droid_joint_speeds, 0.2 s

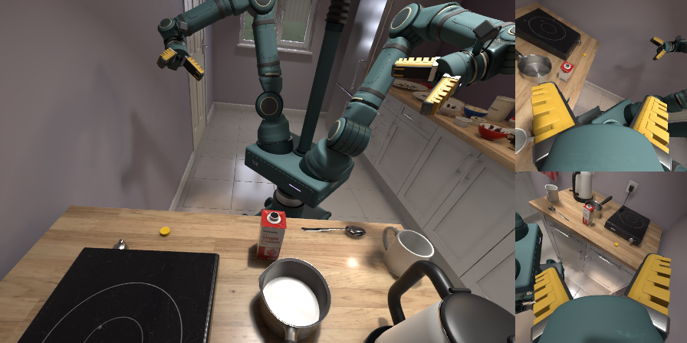R joints 52 -8 17 115 47 83 39, 395 -281 323, 32 83 -45, 92 -16 35, 87. L joints 34 -38 -14 121 41 88 103, 239 314 409, 61 -65 -45, -56 -76 33, 87. Torso joints 102. Camera 807 422 511, -63 -52 -58, -69 72 10

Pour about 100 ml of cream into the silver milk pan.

[-0.17, -0.19, 0.19, 0.47, 0.21, -0.60, 0.24, 0.00, 0.00, 0.00, 0.00, 0.00, 0.00, 0.00, 0.00, 0.00, 0.000]
